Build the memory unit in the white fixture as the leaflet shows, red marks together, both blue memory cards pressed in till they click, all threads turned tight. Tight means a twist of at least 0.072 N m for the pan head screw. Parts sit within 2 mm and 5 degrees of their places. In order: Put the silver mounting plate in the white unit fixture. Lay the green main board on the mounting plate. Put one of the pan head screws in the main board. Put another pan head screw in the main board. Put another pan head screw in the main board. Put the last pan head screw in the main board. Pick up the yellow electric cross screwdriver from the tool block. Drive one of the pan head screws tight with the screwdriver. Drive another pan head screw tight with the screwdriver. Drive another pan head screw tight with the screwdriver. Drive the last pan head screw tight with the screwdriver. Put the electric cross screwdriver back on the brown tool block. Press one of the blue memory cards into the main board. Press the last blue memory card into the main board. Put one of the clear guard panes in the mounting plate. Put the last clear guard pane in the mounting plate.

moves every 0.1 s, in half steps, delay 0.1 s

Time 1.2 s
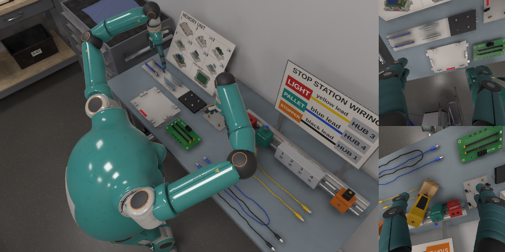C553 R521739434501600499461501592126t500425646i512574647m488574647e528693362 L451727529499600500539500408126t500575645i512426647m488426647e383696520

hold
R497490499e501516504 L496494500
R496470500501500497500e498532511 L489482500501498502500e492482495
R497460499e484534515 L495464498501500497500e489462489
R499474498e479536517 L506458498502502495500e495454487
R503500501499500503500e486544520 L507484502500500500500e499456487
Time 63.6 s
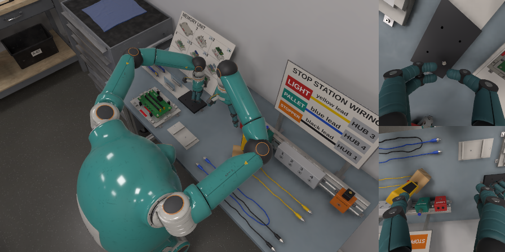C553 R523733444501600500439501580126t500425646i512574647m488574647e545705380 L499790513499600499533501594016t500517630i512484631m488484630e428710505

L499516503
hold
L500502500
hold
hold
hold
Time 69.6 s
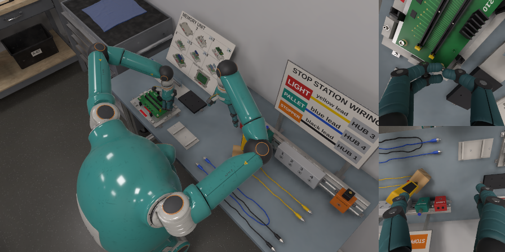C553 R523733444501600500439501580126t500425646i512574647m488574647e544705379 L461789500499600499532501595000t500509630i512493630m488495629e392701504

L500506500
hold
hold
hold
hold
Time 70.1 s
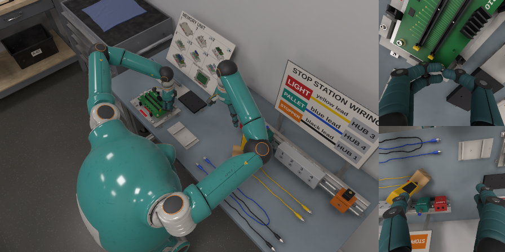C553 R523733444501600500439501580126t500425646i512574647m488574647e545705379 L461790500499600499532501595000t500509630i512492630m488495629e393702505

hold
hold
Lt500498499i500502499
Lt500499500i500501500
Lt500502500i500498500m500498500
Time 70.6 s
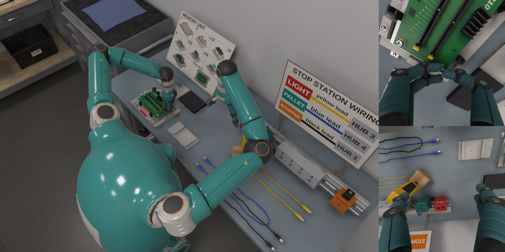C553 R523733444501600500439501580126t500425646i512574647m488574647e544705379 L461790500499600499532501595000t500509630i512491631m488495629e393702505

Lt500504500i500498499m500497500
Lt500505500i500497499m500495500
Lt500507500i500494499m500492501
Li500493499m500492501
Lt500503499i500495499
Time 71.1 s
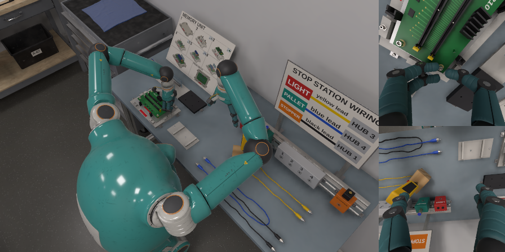C553 R523733444501600500439501580126t500425646i512574647m488574647e544705379 L461790501499600499532501595011t500516630i512486631m488488630e393702505

Li500499500
hold
L500494500
L500480500
L500464500
L499452498
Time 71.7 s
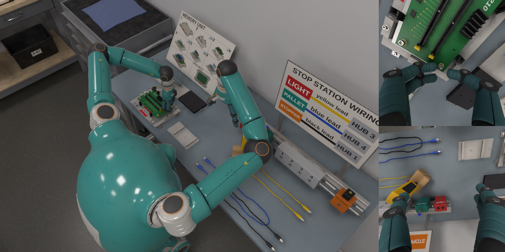C553 R523733444501600500439501580126t500425646i512574647m488574647e545705379 L461788500499600499532501595016t500517629i512484630m488484630e392701504

L499452498
L500460500
L500476500
L500490500
hold
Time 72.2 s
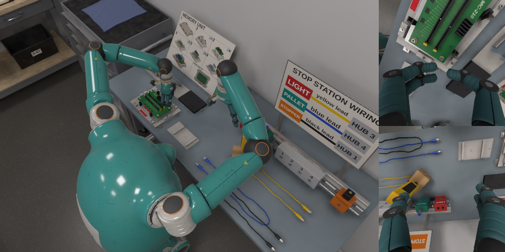C553 R523733444501600500439501580126t500425646i512574647m488574647e544705379 L461778500499600499532501595016t500517629i512484630m488484630e389697503

hold
Lt500502503i500498503m500498503
Lt500514512i500486512m500486512
Lt500535518i500465517m500465517
Lt500545514i500453513m500453513
Lt500539504i500459504m500458504
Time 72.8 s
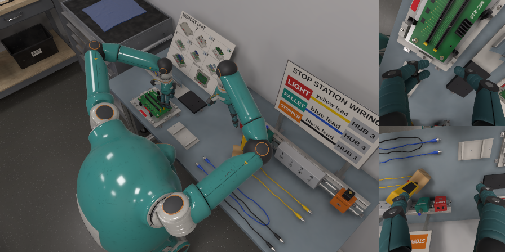C553 R523733444501600500439501580126t500425646i512574647m488574647e544705379 L461777500499600499532501595063t500541646i512460646m488461646e390697503

Lt500524498
Lt500513497i500489498m500489498
hold
hold
R500480500e499476496
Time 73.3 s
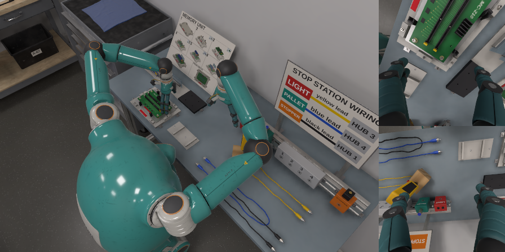C553 R523733444501600500439501580126t500425646i512574647m488574647e544705379 L461777500499600499532501595126t500574646i512427647m488427647e390697503

R501460491e499452487
R500458457e517444457
R499474421e534444422 L500500500
R501490399e540444399
R500494390e532446389
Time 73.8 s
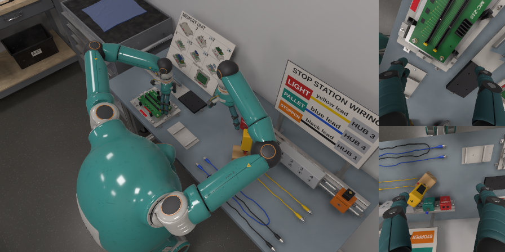C553 R523726433501600500439501579126t500425646i512574647m488574647e548694370 L461777500499600499532501595126t500575645i512426647m488426647e390697503

R499500387e528468390
R497498387e524488396
R499502389e519500400
R499500389
R499498387
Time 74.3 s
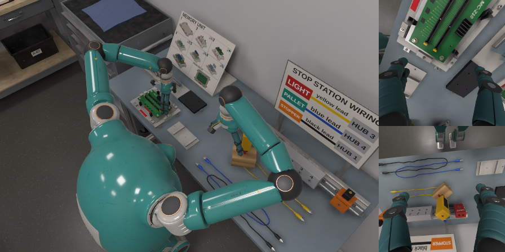C553 R523726403501600500439500580126t500425646i512574647m488574647e555686342 L461777500499600499532501595126t500575645i512426647m488426647e390697503

R499500387
R499500389
R499500389
R499500389
R501500388
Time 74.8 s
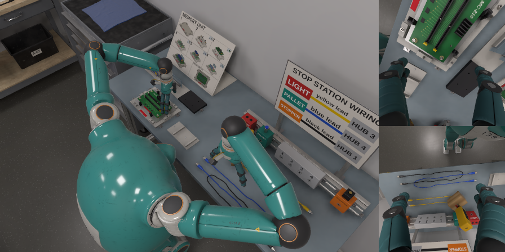C553 R522726376501600500440500580126t500425646i512574647m488574647e553687311 L461777500499600499532501595126t500575645i512426647m488426647e390697503

R501498388500500500500
R499498389
R498500391
R499500399
R501498425497500499500
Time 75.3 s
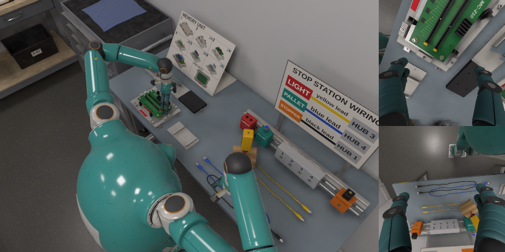C553 R522726346500600501440500580126t500425646i512574647m488574647e528686274 L461777500499600499532501595126t500575645i512426647m488426647e390697503

R500500451
R501500476
hold
R502500499
hold
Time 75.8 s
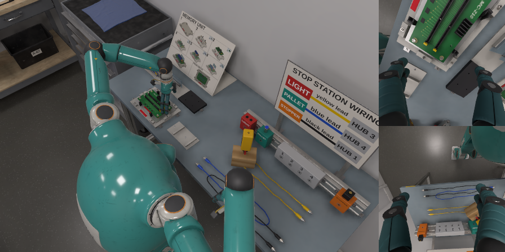C553 R521726334500600500439500580126t500425646i512574647m488574647e510686263 L461777500499600499532501595126t500575645i512426647m488426647e390697503

L500496500t500495500i500504500m500504500
L500480500t500487500i500512500m500512500
L500460500t500488500
L501446497t500490500i500510499m500510499
L503436497t500493500i500510499m500510499
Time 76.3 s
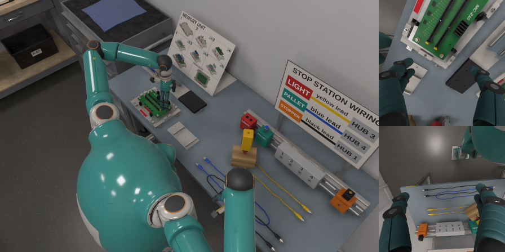C553 R521726334501600500440501580126t500425646i512574647m488574647e510686263 L461772500499600499532501595108t500563646i512438647m488438647e389696503

L507430495t500495500i500511500m500511500
L512428491t500495500i500512500m500512500e504474494
L517430483t500494500i500512500m500512500
L525430477500498500500t500493500i500505500m500505500
L533434470t500492500i500505500m500505500
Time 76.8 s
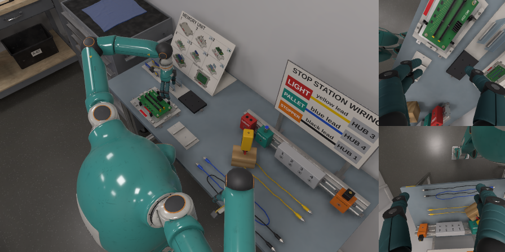C553 R521726334501600500440501580126t500425646i512574647m488574647e510686263 L464753497499600500532501595082t500554646i512455647m488455647e389690501

L542438464t500491500i500504500m500504500
L551446454498498501500t500502500i500501500m500501500
L561456446498496501500t500494500i500508500m500508500
L567468442t500499500i500501500m500501500
L572478437500498500500t500496500
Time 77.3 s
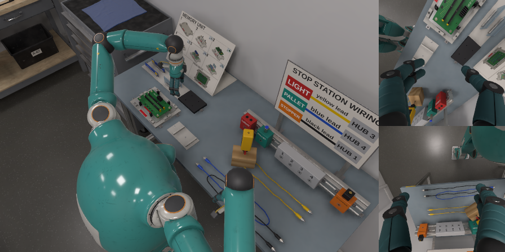C553 R521726334501600499440501580126t500425646i512574647m488574647e510686263 L478738486499600499530501595068t500546646i512460647m488461647e402686502

L575488434500496500500i500500499m500499500e589480487
L578494431t500497500i500499500m500499500
L579498428499496498500
L580502430500496500500
L580498430500496500500
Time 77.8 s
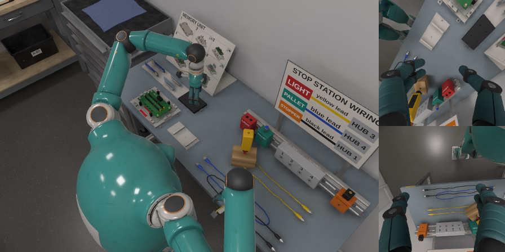C553 R521726334501600499440501580126t500425646i512574647m488574647e510686263 L498736467499600499527501596066t500543646i512459646m488460647e427682498

L580498430
L579500428499496498500
L580500430501496497500
L578498431
L578498431499496498500
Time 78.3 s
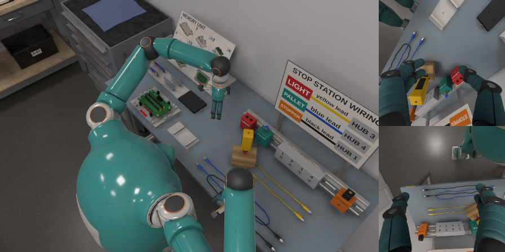C553 R521726334501600499440501580126t500425646i512574647m488574647e510686263 L520736448499600500524501597066t500542646i512459647m488460647e452681486

L580500430
L578500431500496500500
L575500434
L568498439501498497500
L551500454501498497500
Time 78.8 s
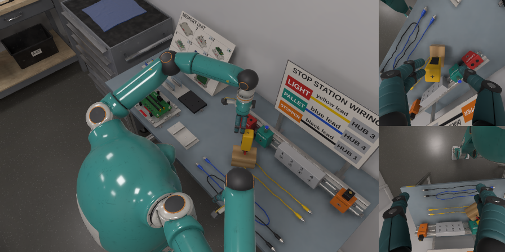C553 R521726334501600499440501580126t500425646i512574647m488574647e510686263 L538735431498600499521501598066t500542646i512459647m488460647e472683464

L532500472
L516500487
L509500495
hold
hold
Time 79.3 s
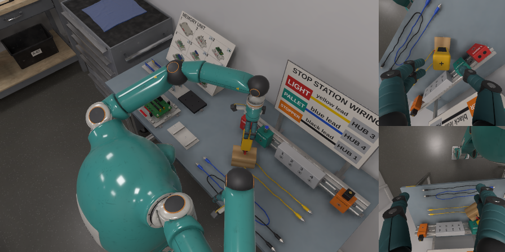C553 R521726334501600499440501580126t500425646i512574647m488574647e510686263 L546735424499600500520501598066t500542646i512459647m488460647e479684453

hold
L500516500500498500500
L499534498
L499554498
L500566500
L500576500
